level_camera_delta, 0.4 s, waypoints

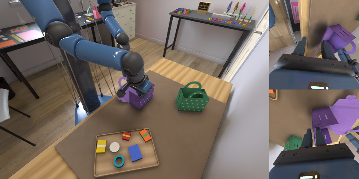R 46 439 420, 22 94 26, -77 0 64, 16. L -28 482 611, 17 79 -59, 64 -55 -54, 50. Base. Camera 552, 1 69 72, 100 -2 0

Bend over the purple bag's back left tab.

R433460473483500515500 L510522456501501499497 B500500500
